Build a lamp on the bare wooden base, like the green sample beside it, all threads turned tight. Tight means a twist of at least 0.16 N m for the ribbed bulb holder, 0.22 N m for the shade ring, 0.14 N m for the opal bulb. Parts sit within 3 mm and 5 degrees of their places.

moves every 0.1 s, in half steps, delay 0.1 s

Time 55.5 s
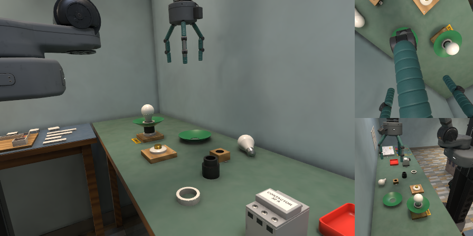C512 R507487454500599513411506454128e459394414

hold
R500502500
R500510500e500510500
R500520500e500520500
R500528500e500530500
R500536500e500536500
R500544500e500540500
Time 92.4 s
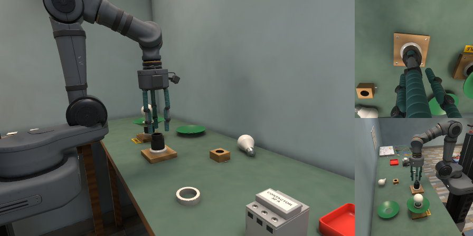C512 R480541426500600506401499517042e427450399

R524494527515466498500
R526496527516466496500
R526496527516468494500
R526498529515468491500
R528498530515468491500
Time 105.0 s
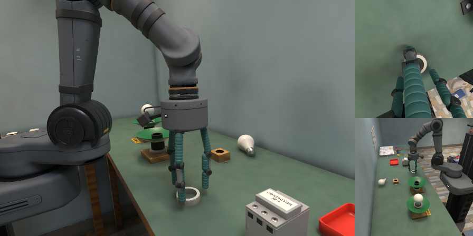C512 R500563358499600499567499426070e456451361

hold
hold
R500500502500500500478
R500500502
hold
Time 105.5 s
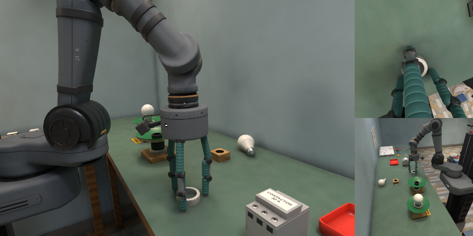C512 R500564358500600500568500427067e456451361

hold
hold
hold
hold
hold
R500474500500492500500
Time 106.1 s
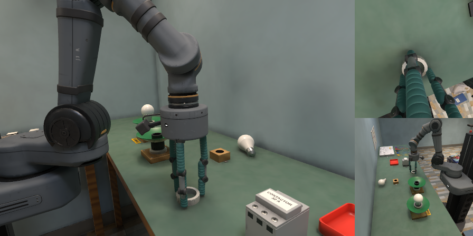C512 R500564358500600500568500427051e456451361

R500448502500482500500
R496426509500474500500
R493418519500468502500
R487426536500464502500
R481440553500464502500
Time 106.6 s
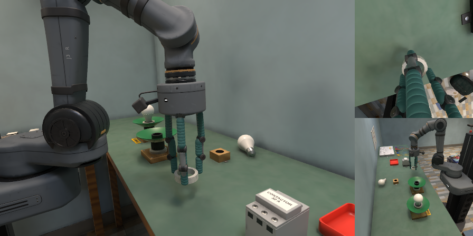C512 R499547362500600500583500444051e444450361

R477460568500464502500
R474474580501464502500
R470488587501464502500
R469496591502466500500
R468500595502466500500
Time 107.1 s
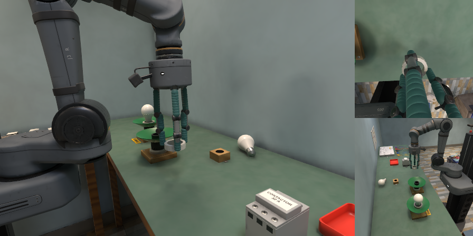C512 R492539382500600499597500474051e438451365

R469500593502466500500
R466500595502464500500
R468500595502464500500
R468500595501464502500
R469500591501466502500
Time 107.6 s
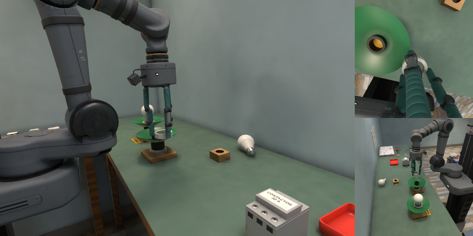C512 R483539407500600499600500507051e439451373

R474502578502472500500
R479504561502478499500
R487510536502484500500
R494514515500490500500
R499510504500494500500
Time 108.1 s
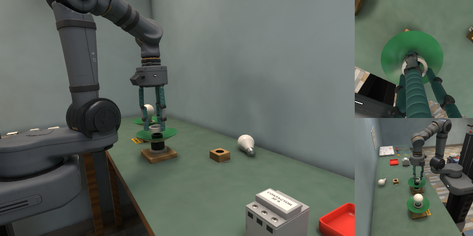C512 R478541424500600499596501529051e442450381

hold
hold
R502502500
R502506500500500502500
R502508500
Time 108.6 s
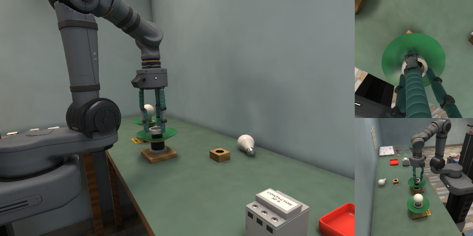C512 R478542424499600499595501531051e443450381

R502508500
R500510500
R500512500
R500512500
R500510500500508500500
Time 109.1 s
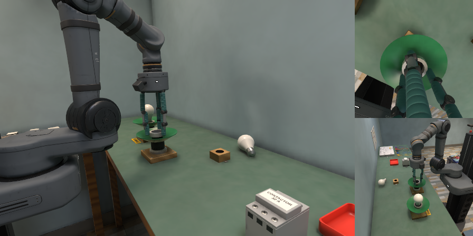C512 R478545424499600499595501531051e444450382

R500504500500544500500
R502504500500582500500
R500504500498600500500
R500504500498604500500
R500504500498604500500
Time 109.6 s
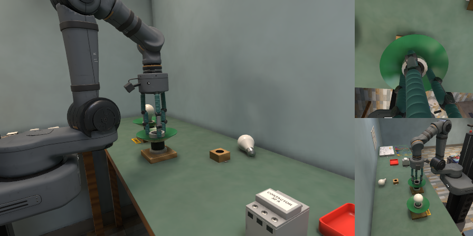C512 R478545424499600499592501462051e441450384

R500504500498604500500
R500504500498604500500
R500502500498604500500
R500502500498604500500
R500502500498604500500
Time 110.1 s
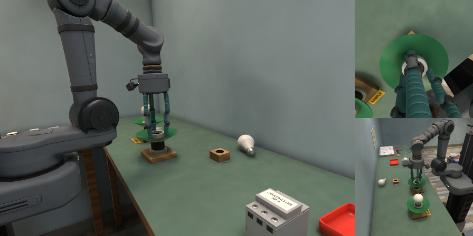C512 R478546424499600500520500402051e437450388

R500502500496604501500
R500502500496604501500
R500502500498604500500
R500502500498604500500
R500502500498602500500
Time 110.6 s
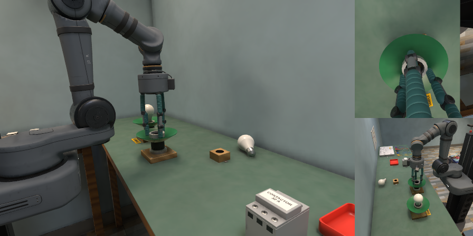C512 R478546424498600500430499428051e433450394

R500500500498604500500
R500500500496602499500
R500500500496602499500
R500500500496602499500
R500500500498602500500
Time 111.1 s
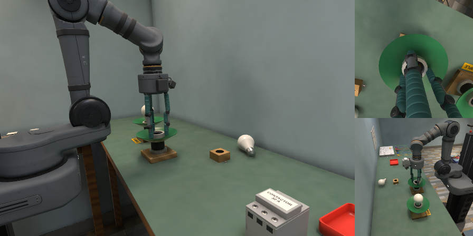C512 R478546424498600500402498518051e430450400

R500500498496602499500
R500500500496596499500
R500500500498560500500
R500500498498522500500
hold
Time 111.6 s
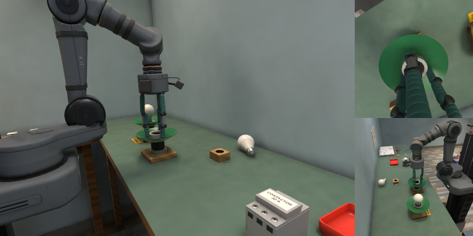C512 R478546424499600500433499574051e428450403

hold
R500500498498500500510
R500500500498500500508
R500500500
hold
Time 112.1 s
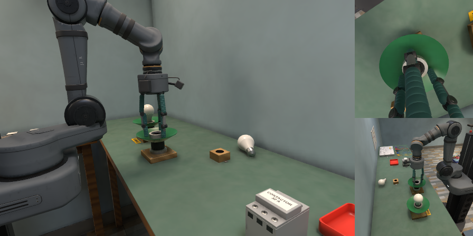C512 R478546424499600499433500574059e428450403

R500500500500492502500
R500500500500454502500
R500500500502412500500
R500500500502394500500
R500500500502392500500e513500474
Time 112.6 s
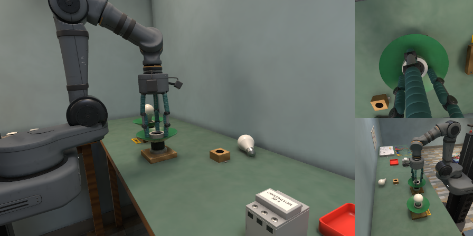C512 R478546424499600499404499529059e429450401

R500500500501390502500
R500500500501392502500
R500500500502392500500
R500500500502392500500
R500500500501392502500
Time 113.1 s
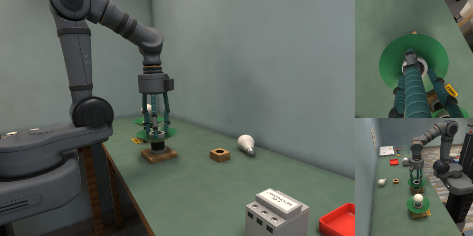C512 R478546424499600499433498425059e433450395

R500500500501390502500
R500500500501390502500
R500500500502390500500
R500500500504392501500
R500500500501392502500
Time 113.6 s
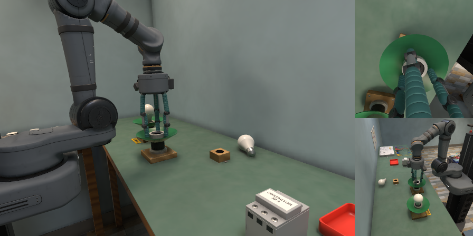C512 R478546424499600499521499402059e437450389

R500500500501392502500
R500500502501390502500
R500500500501390502500
R500500500502392500500
R500500500502392500500
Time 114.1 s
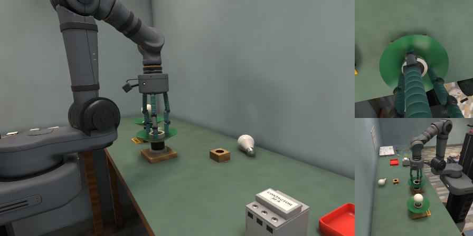C512 R478546424499600499595501468059e441450384

R500500500501392502500
R500500500501392502500
R502500500502392500500
R500500500502390500500
R500500500502390500500
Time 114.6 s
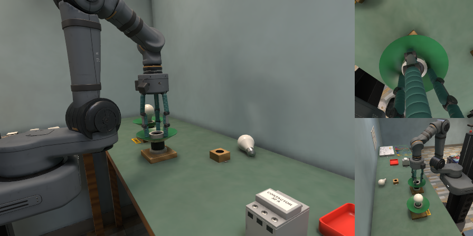C512 R478546424499600499576502565059e445450381

R500500500501392502500
R500500500501400502500
R500500500500436500500
hold
R500500500500498500500
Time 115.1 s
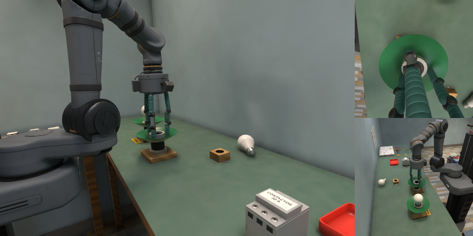C512 R478546424499600499517502599059e447450380

R500500500502500500489
hold
hold
hold
hold
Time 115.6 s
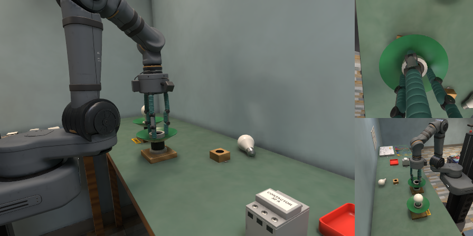C512 R478546424498600500517501599052e447450379

hold
R500500500498508500500
R500500500498548500500
R500500500498588500500
R500500500498608500500
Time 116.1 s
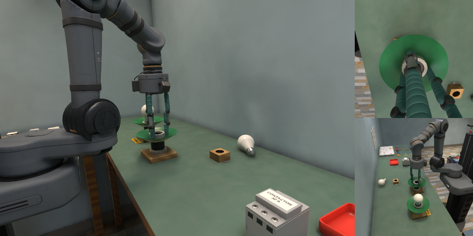C512 R478546424498600499549501587051e446450380

R500500500498610500500
R500500500496608499500
R500500500496612499500
R500500500498610500500
R500500500498610500500
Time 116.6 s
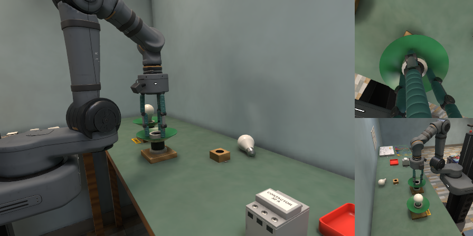C512 R478546424499600500600501502051e443450382

R500500500498610500500
R500500500498612500500
R500500500498610500500
R500500500496610499500
R500502500496610501500
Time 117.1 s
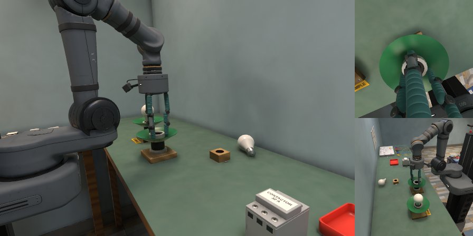C512 R478546424499600500552500414051e439450387

R500502500498610500500
R500502500498610500500
R500502500498610500500
R500502500498610500500
R500500500498610500500
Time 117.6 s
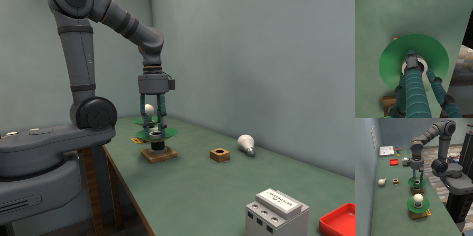C512 R478546424498600500452499412051e435450392

R500500500496610499500
R500500500496612499500
R500502500496610499500
R500502500498610500500
R500502500498610500500
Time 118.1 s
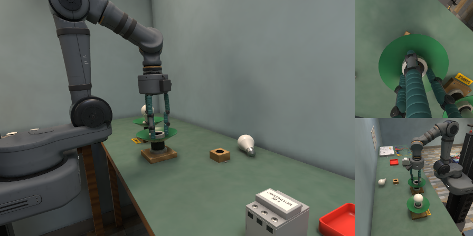C512 R478546424499600500400499497051e431450398

R500502500496610499500
R500502500496610499500
R500500498498610501500
R500500498498610501500
R500500500496604499500e493500529
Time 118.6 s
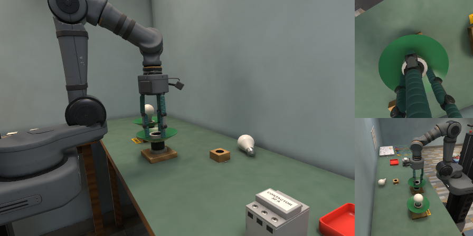C512 R478547424499600500447499585051e428450404

R500500500498564500500
R500500498498524500500
hold
hold
R500500498498498501510
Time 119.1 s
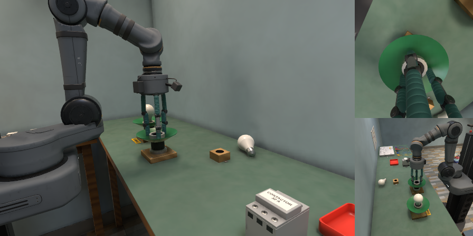C512 R478547424499600500474500596051e427450406

R500500498498498501508
hold
R500500502
R500500502500492500500
R500500502502454500500
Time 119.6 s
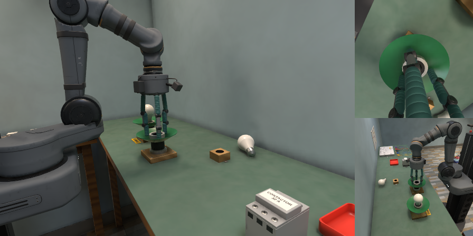C512 R478547424498600499471501596059e428450406

R500500500502412500500
R500500498502394500500
R500500500502390500500
R500500500502390500500
R500500500502390500500
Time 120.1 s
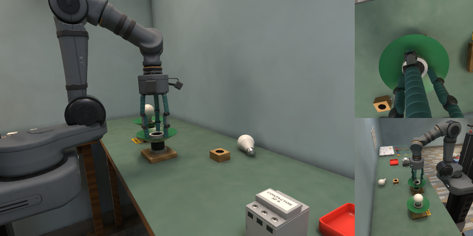C512 R478547424499600499405499533059e429450402

R500500500502390500500
R500500500501390502500
R500500500501390502500
R502500500502390500500
R500500500502390500500
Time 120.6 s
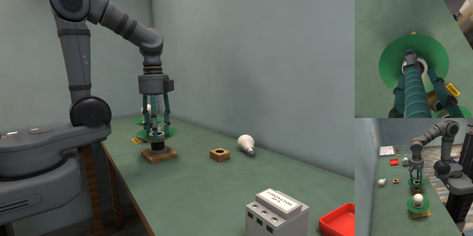C512 R478547424499600499424498435059e432450397

R500500500501390502500
R500500500501390502500
R500500500502390500500
R500500500502390500500
R500500500501390502500
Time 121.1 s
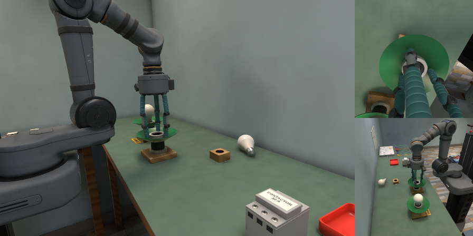C512 R478547424499600499518499402059e435450391

R500500500501390502500
R500500500501390502500
R500500500502390500500
R500500500502390500500
R500500500501392502500
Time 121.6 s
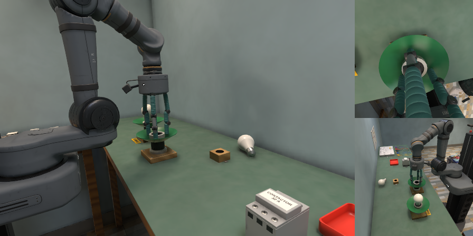C512 R478547424499600499594500466059e440450386

R500500500501390502500
R500500500501390502500
R500500500502390500500
R500500500502390500500
R502500500501392502500
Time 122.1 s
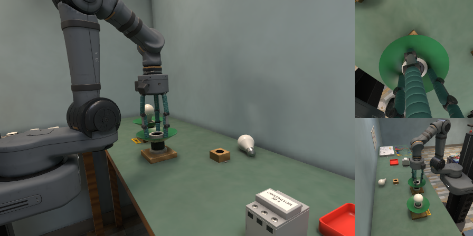C512 R478547424499600499576501564059e444450382

R502500500501390502500
R500500500502396500500
R500500500502436500500
R500500500500480500500
hold
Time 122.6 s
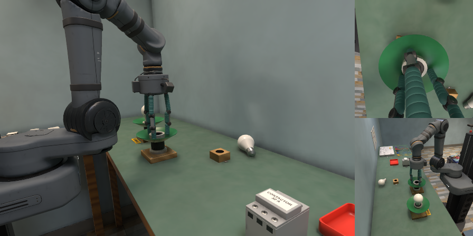C512 R478547424498600499517501599059e447450381

R500500500500500500489
hold
hold
hold
hold
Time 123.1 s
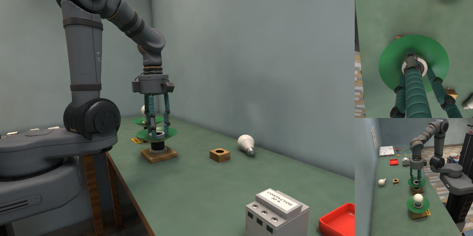C512 R478547424498600499517501599052e447450381

hold
R500500500500508500496
R500500500499546498500
R500500500499588498500
R500502500498606500500
